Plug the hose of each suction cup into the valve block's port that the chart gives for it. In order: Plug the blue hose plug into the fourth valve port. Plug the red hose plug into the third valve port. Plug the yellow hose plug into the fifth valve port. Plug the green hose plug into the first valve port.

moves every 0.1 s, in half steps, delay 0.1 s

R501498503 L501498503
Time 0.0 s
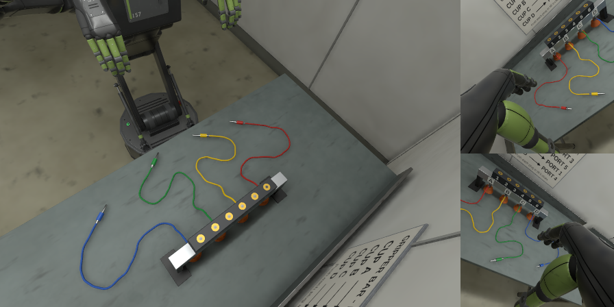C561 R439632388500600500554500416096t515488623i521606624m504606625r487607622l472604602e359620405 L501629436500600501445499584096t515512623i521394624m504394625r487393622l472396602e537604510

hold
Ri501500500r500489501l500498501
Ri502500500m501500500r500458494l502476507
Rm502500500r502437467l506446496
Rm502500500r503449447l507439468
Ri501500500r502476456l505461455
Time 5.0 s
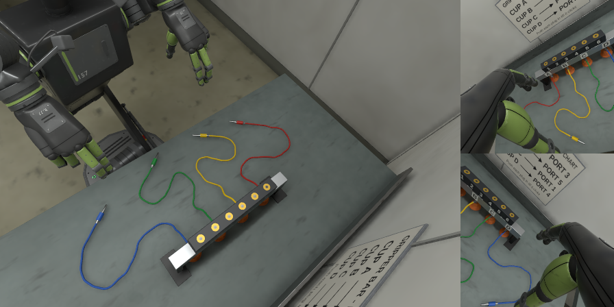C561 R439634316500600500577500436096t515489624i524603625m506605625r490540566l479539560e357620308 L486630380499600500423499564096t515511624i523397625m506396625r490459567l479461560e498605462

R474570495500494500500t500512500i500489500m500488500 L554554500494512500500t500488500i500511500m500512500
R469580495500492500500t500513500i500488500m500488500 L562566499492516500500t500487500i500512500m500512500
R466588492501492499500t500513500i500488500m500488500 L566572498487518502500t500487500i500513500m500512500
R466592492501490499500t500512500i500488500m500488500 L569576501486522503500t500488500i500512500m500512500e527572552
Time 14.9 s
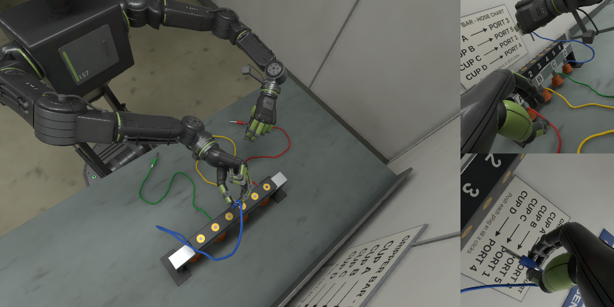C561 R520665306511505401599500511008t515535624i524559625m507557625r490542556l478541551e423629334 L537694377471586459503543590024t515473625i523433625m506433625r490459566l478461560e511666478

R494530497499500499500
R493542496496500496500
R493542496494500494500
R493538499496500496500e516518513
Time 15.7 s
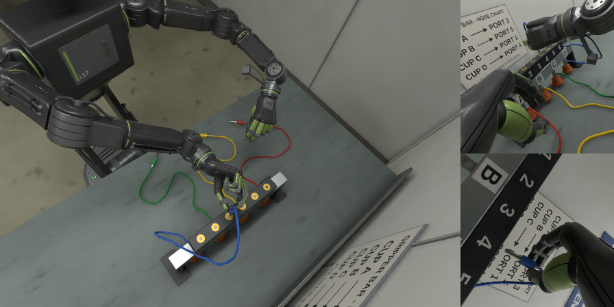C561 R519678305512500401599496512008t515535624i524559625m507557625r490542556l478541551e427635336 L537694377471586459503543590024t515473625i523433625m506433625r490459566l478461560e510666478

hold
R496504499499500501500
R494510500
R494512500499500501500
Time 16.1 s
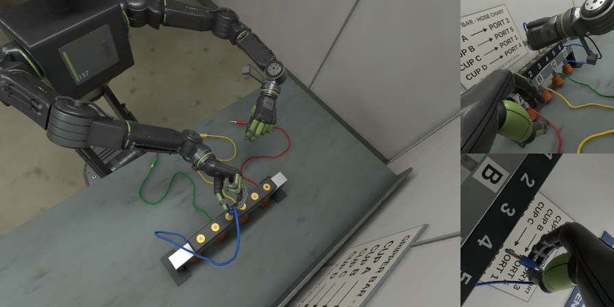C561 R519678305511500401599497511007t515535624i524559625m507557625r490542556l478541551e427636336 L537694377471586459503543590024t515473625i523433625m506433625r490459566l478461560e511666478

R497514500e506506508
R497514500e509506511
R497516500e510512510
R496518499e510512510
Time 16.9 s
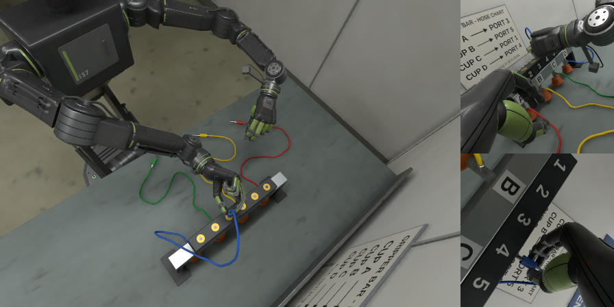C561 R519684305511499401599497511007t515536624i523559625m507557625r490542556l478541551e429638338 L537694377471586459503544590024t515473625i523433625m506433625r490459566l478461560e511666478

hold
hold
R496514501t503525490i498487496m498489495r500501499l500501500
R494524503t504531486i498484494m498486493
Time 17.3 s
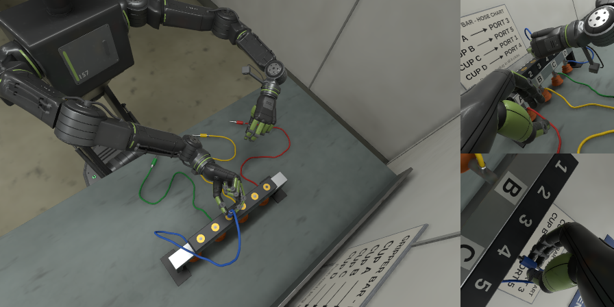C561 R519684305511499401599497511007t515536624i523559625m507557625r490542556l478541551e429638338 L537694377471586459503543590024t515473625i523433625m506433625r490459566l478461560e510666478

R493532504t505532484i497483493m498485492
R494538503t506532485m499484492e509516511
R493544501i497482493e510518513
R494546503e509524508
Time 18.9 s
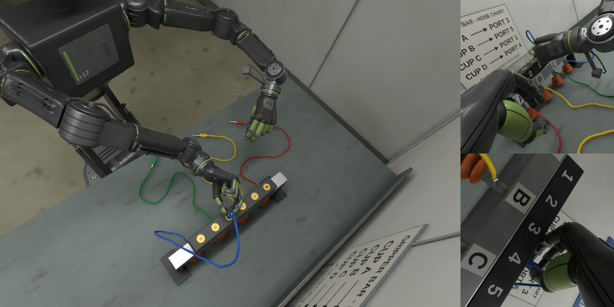C561 R519689305512500401599497512004t511538623i524559626m501556625r490543556l478542551e430640339 L537694377470586459503543590024t515473625i523433625m506433625r490459566l478461560e511666477

Rt505515495i498490497m504492497r500499502l501499501
R494496492t503509498i499493498m501495498r500499503l501499502
Rt501506499i499494499m500496499r500499503l501499503
Rt501507498i499494498r500499503l501499503
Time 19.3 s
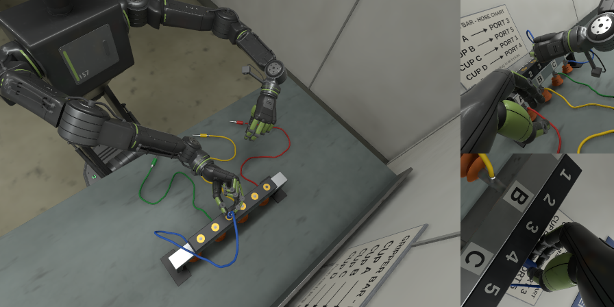C561 R519688306512500401599498512006t515537624i524560626m506556625r490542559l478541553e430640339 L537694377471586459503544590024t515473625i523433625m506433625r490459566l478461560e511666478

R494494492m500495498r500499503l501499503
R494492492t501509497i498493498
R493490490t501508498
hold
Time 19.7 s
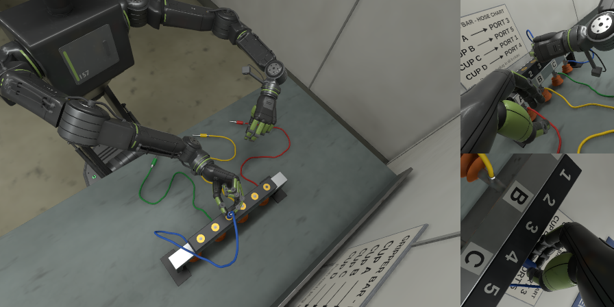C561 R519688306512500401599498512006t515537624i524560626m506556626r490541562l479540556e430639339 L537694377470586459503543590024t515473625i523433625m506433625r490459566l478461560e511666478

hold
R494496492i499494498r500500501 L497500517501500499500
R494498492t500504499i499497499m500499499l500500501 L497504537504500496500
R493498493t500496500i500503499m500506500r500500502l500500502 L498508557507500496500
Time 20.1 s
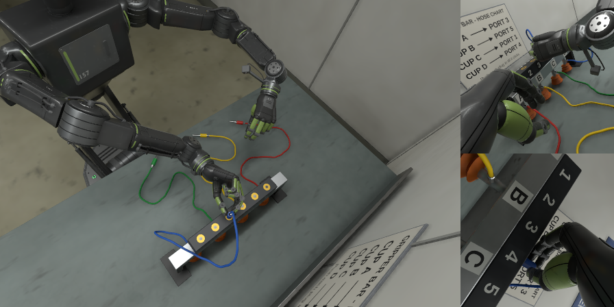C561 R519688306512500401599498512006t515536625i524560626m507556626r490541562l479540556e430639339 L537694379471587460503543590024t515473625i523433625m506433625r490459566l478461560e510665479

R494498497t500491500i500506499m500510500r500500502l500499503 L499512569511500494500
R492498509t500490500i500506499m500510500r500500502 L501518579515500490500
R489498526i499505500r500500502e501504501 L499524583518500487500
R483494548t500497500i500502500m500502500e501502501 L498530585523500486500
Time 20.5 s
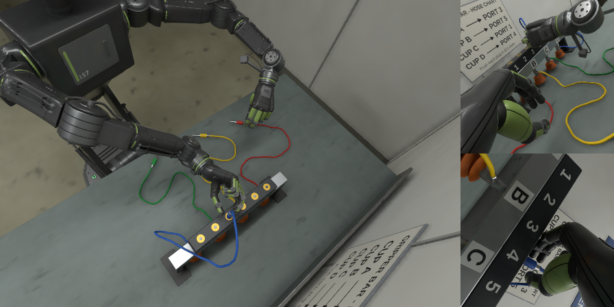C561 R518688307511500401599498511023t515528625i524566625m507566625r490541565l479539559e430639339 L537698395477592468505534594024t515473625i523433625m506433625r490459566l478461560e508664490

R472492560503500500500r500499501e499496499 L498534579527500484500
R460486561514498494500e487486485 L498540568528500483500
R450482551527496487500 L496550555528500483500
R445480539531496486500 L496554538525500486500
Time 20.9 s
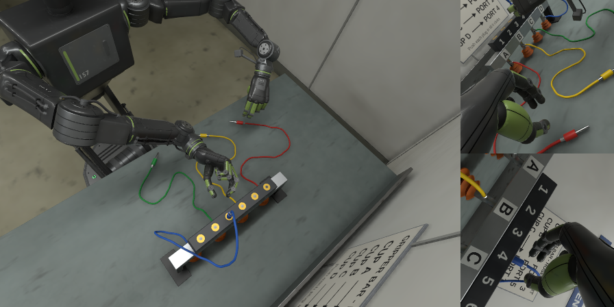C561 R512686320513507401599494513026t515526625i524567625m507567625r490540566l479539559e428637337 L538708413489598487508514599024t515473625i523433625m506433625r490459566l478461560e504661501

R445480524534496486500 L497552525520498489500
R445482516534496486500 L497544514513500493500
R445480510534496486500 L497532506507500496500
R445480505534496486500 L497518500
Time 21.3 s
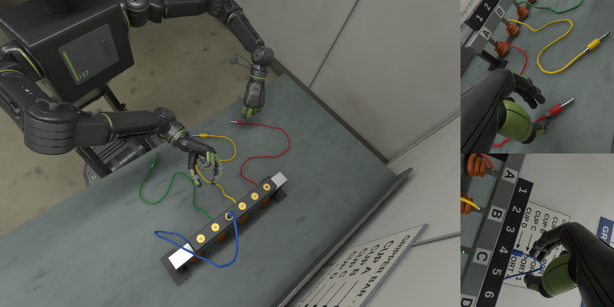C561 R500684325519529406597480513026t515526625i524567625m507567625r490540566l479539559e420631329 L538719418496600500508501600024t515473625i523433625m506433625r490459566l478461560e503661503

R445480499534496486500e442478459 L497504500
R445480493532496487500e435482458
R443482492532496487500
R445482488534496486500
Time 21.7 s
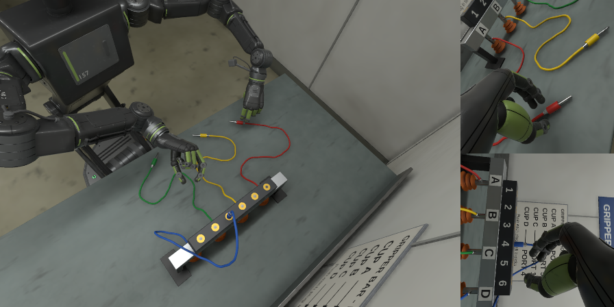C561 R489680326526549417594467510026t515526625i524567625m507567625r490540566l479539559e406626319 L538720418496600501508500600024t515473625i523433625m506433625r490459566l478461560e503662502

R443482483534496486500
R443482481534496486500
R443482478531496486500
R443482478532494487500
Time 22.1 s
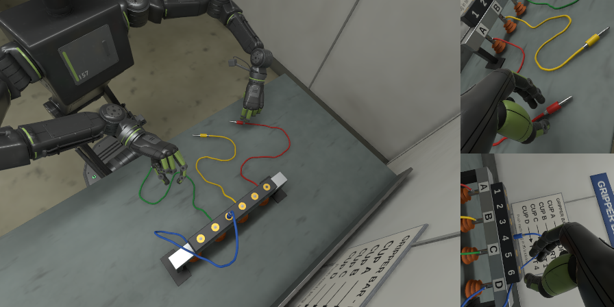C561 R478677323535565433589455503026t515526625i524567625m507567625r490540566l479539559e387627309 L538720418496600500508500600024t515473625i523433625m506433625r490459566l478461560e503662502

R443484475534494486500
R443486472534496486500e387542481
R446486469532496487500
R446488466534494486500
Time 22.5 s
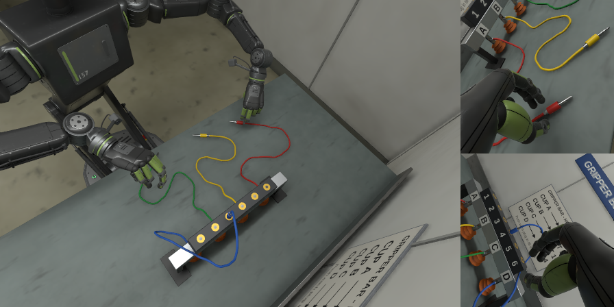C561 R466675318545576452584446494026t515526625i524567625m507567625r490540566l479539559e363633304 L538720418496600500508500600024t515473625i523433625m506433625r490459566l478461560e503662502

R446488466532494484500
R447490465531496486500
R450490462532496487500
R452494461534494486500
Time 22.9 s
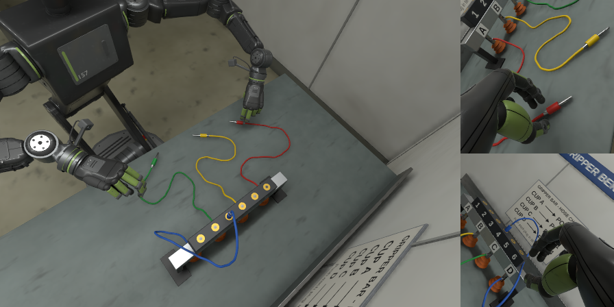C561 R455673312555579473578440483026t515526625i524567625m507567625r490540566l479539559e339642306 L538720418496600500508500600024t515473625i523433625m506433625r490459566l478461560e503662502

R453498459534494486500
R457500461532494487500
R463502461532494487500
R473506465530496487500
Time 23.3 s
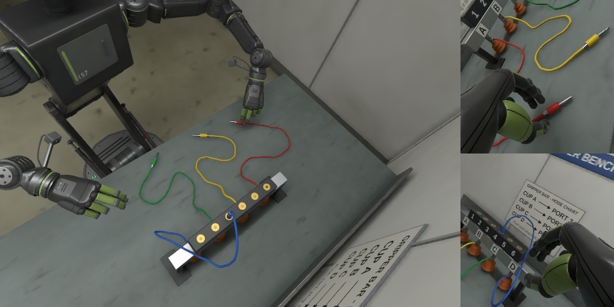C561 R446672304564577496573438471026t515526625i524567625m507567625r490540566l479539559e324648312 L538720418496600500508500600024t515473625i523433625m506433625r490459566l478461560e503662502

R483510472525496488500
R493510482518496493500
R498508484513498496500
R500504494507500496500
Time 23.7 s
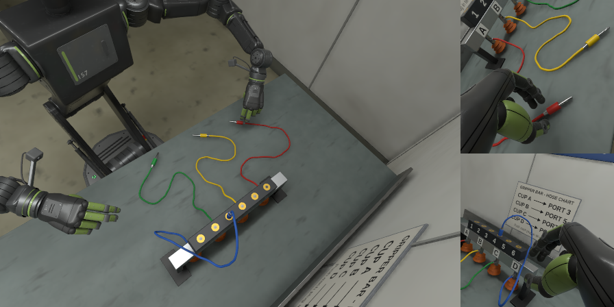C561 R444675298569572510569439462026t515526625i524567625m507567625r490540566l479539559e320650315 L538720418496600501508500600024t515473625i523433625m506433625r490459566l478461560e503662502

hold
R497498503500500500500
hold
R499498501 L497500500
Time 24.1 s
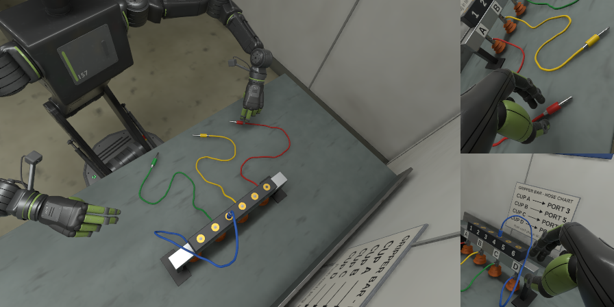C561 R444675298570571511568439461026t515526625i524567625m507567625r490540566l479539559e320650315 L538720418496600500508500600024t515473625i523433625m506433625r490459566l478461560e503662502

L497506492
L498516484500498500500
L500528483500496500500
L498534487499494499500
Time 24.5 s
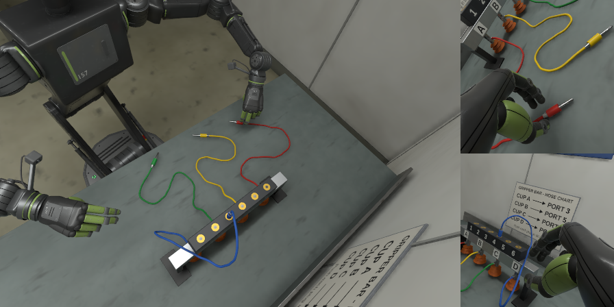C561 R444675298570571511568439461026t515526625i524567625m507567625r490540566l479539559e320650315 L538723416496600501507500600024t515473625i523433625m506433625r490459566l478461560e504663501

L497530494
L497524500
L499518501500500500500
L497514500
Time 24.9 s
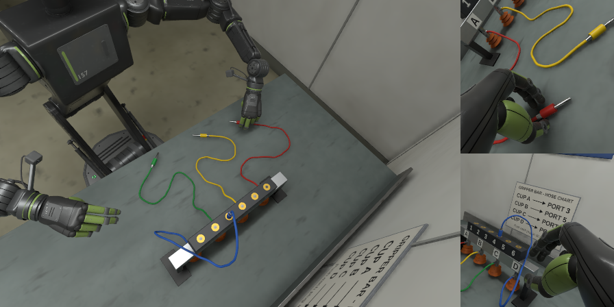C561 R444675298570571511568439461026t515526625i524567625m507567625r490540566l479539559e320650315 L538730415497600500504500600024t515473625i523433625m506433625r490459566l478461560e504665499

hold
L499504501
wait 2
L499502501t500493500i500505500m500504501
L497500503m500504500
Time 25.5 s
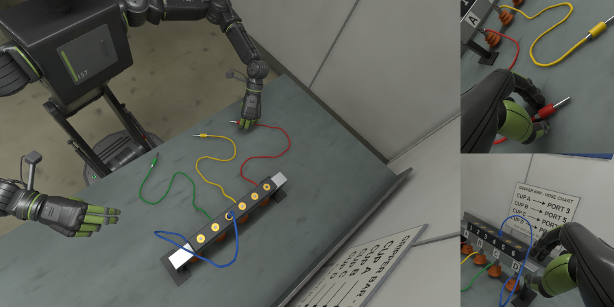C561 R444675298570571511568439461026t515526625i524567625m507567625r490540566l479539559e320650314 L538731414497600500504500600025t515474625i523433625m506433625r490459566l478461560e504666499

Lt500492500i500506500m500505500
R499498501 Lt500493500i500506500m500505500
Lt500493499i500506500m500505500
L499502501t500497499i500504500m500505500
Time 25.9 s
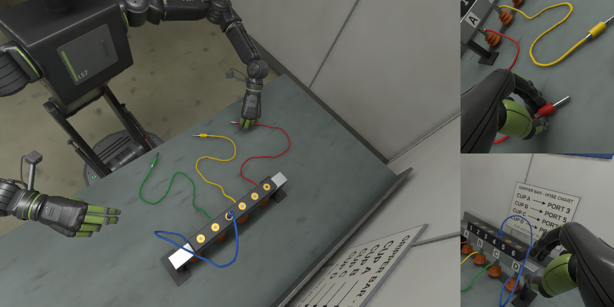C561 R444675298570571511568439461026t515526625i524567625m507567625r490540566l479539559e320650314 L538730414497600500504500600013t515468625i523440626m506439625r490459566l478461560e504666499

Li500501499m500505500
Lm500505500
Lt501492498i499505499m500502499
Lt501484495i499509498m500504497r500500498l501500498
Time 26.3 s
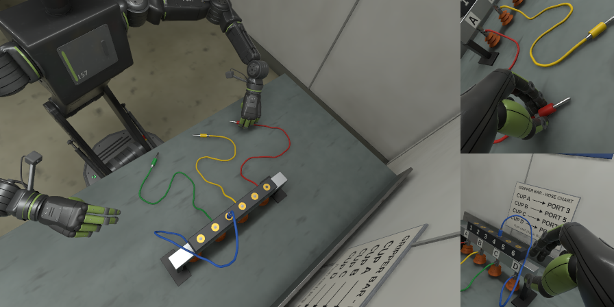C561 R444675298570571511568439461026t515526625i524567625m507567625r490540566l479539559e320650314 L538730414497600500504500600010t515468625i524441626m506444626r490459566l478461560e504666499

Lt502476492i498513496m500508495r500500497
Lt502476491i498513495l501500497
Lr500500497
Lt503476491i497513495m499509495r500500497l500500498
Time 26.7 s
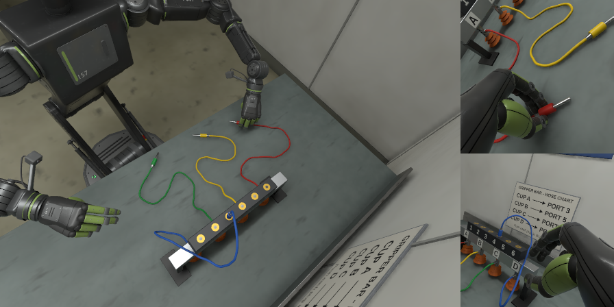C561 R444675298570571511568439461026t515526625i524567625m507567625r490540566l479539559e320650314 L538730414497600500504500600007t515465625i524442626m507444625r490459563l479461557e504666499

L497498503l500500498
L497490503r500500497l500500498e504492499
L497476500e503482503
L497452492497502494500r500499497l500499498e500482506
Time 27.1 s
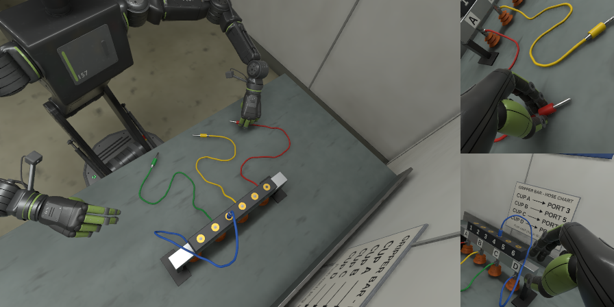C561 R444675298570571511568439461026t515526625i524567625m507567625r490540566l479539559e320650315 L538730414496600500504500600007t515465625i524442626m507444625r491460560l479460555e504665499

L494432483496504487500
L490418470493508479500
L487412456488510472500r499499498l500499498
L485416446487512470500
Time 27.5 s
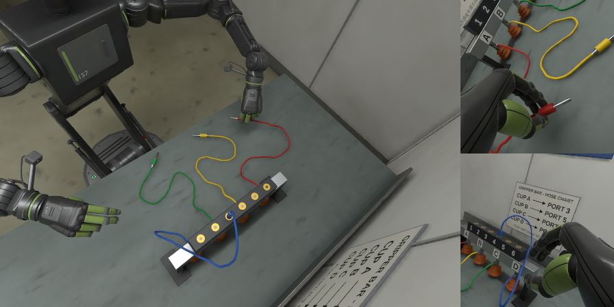C561 R444675298570571511568439461026t515526625i524567625m507567625r490540566l479539559e320650315 L537717410506600497508503600007t515465625i524442626m506444625r491459557l479460553e504661500

L484422439487512470500
L484428434486512469500
L484434434486512469500
L482440432487512468500e517486466
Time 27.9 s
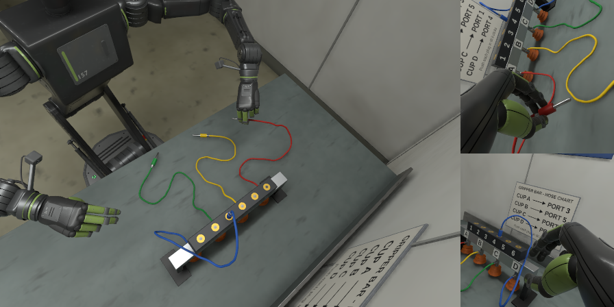C561 R444675298570571511568439461026t515526625i524567625m507567625r490540566l479539559e320650315 L535700396528595486518509598007t515465625i524442626m506444625r490458556l478459551e506658497

L482442432486512466500
L484446431486512469500
L485450429486512469500
L484454428487510468500
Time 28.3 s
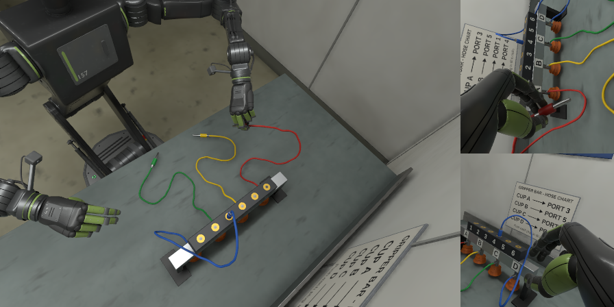C561 R444675298570571511568439461026t515526625i524567625m507567625r490540566l479539559e320650315 L532687380547584473530513595007t515465625i524442626m506444625r490458556l478459551e509656489

L484456428487512468500
L485458427486512466500
L487460428484512468500
L487464428486512469500
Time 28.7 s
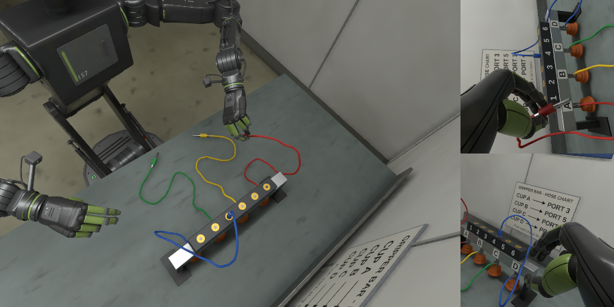C561 R444675298570571511568439460026t515526625i524567625m507567625r490540566l479539559e320650315 L530677363563567461541513590007t514465625i524442626m506444625r490458556l478459551e512656477

L488466427487512468500
L488468424487512468500e501504436
L489470425486512469500e497506441
L489474425484512468500e494512438
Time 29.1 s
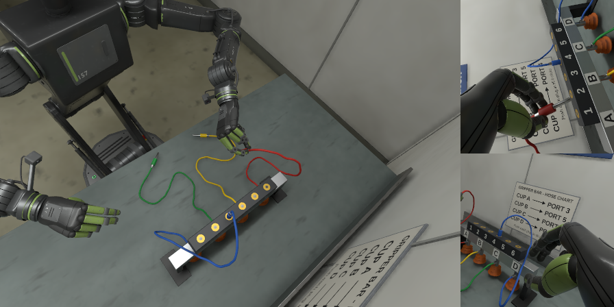C561 R444675298570571511568439460026t515526625i524567625m507567625r490540566l479539559e320650315 L528669346573546449552511585007t514465625i524442626m506444625r490458556l478459551e512658464

L492478425486512466500e490518434
L495484425487512468500e487520436
L497486426486512469500
L498496434487510473500
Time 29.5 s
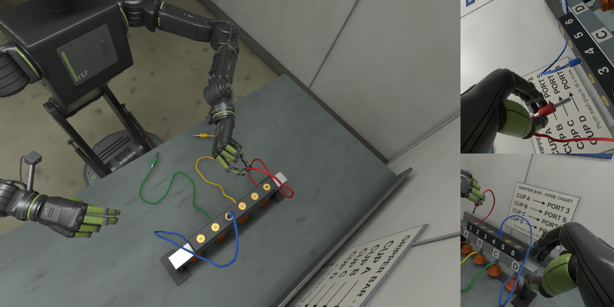C561 R444675297570571511568439461026t515526625i524567625m507567625r490540566l479539559e320650315 L527663326576519438562504578007t514465625i524442626m506444625r490458556l478459551e510662447

L502502446489508477500
L507508459494506486500
L507514473
L506508489499500499500
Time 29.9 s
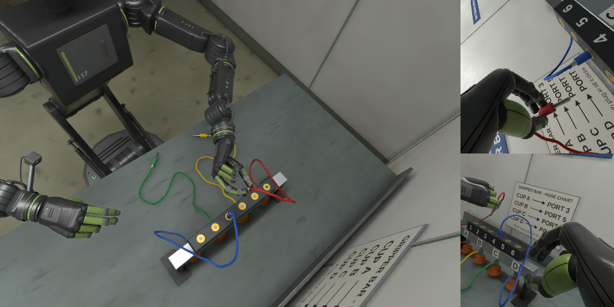C561 R444675297570571511568439460026t515526625i524567625m507567625r490540566l479539559e320650315 L528664314574506433567500575007t514465625i524442626m506444625r490458556l478459551e506664438

hold
hold
L499496504
hold
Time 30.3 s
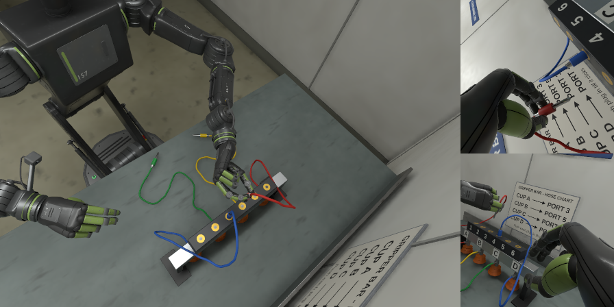C561 R444675297570571511568439461026t515526625i524567625m507567625r490540566l479539559e320650315 L529665313575505434567500575007t514465625i524442626m506444625r490458556l478459551e506665437

hold
L500514506497500500500
L501530507492500500500
L501540507487500502500
L503540508483500500500
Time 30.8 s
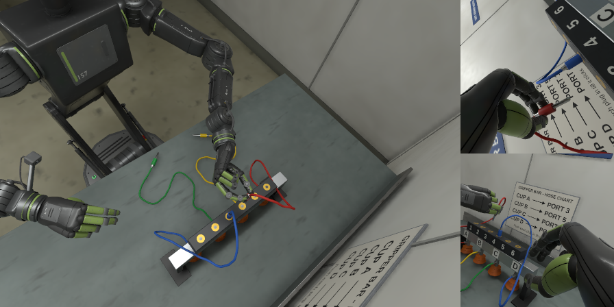C561 R444675297570571511568439460026t515526625i524567625m507567625r490540566l479539559e320650315 L529669313575504433567502575007t514465625i524442626m506444625r490458556l478459551e505671438

L501536507483500500500
L500530506486500500500
L500514506
L500504506497500500500
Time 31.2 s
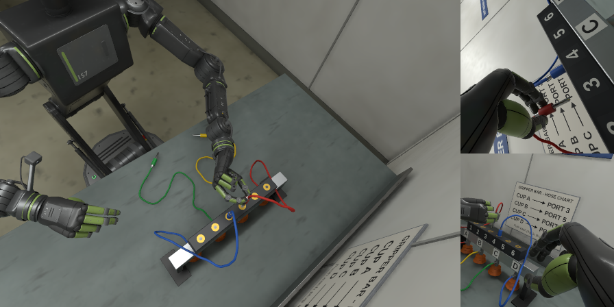C561 R444675297570571511568439461026t515526625i524567625m507567625r490540566l479539559e320650315 L529677314574497433567511574007t514465625i524442626m506444625r490458556l478459551e499686438

L500496503
hold
L500498503
L500504503
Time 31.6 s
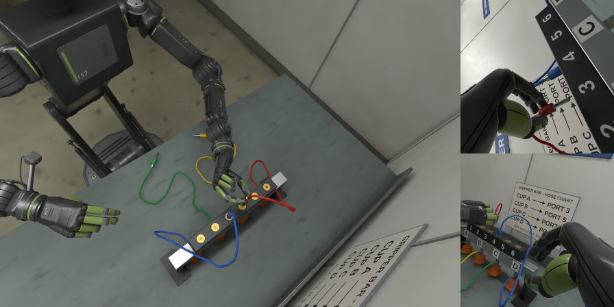C561 R444675297570571511568439460026t515526625i524567625m507567625r490540566l479539559e320650315 L529677314574496433567511574007t514465625i524442626m506444625r490458556l478459551e498688438

L501510501500500497500
L501512501
L500512503
L497512503
